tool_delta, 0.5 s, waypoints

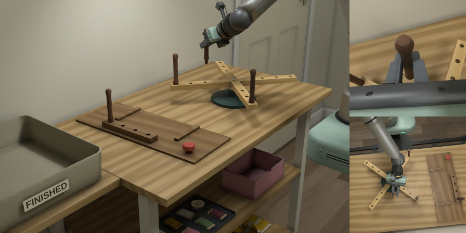R 107 479 1716, -49 57 66, 80 0 59, 15. Base. Camera 687, -1 41 91, 100 2 0

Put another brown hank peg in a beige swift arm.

R524611594484500511485 B500500500
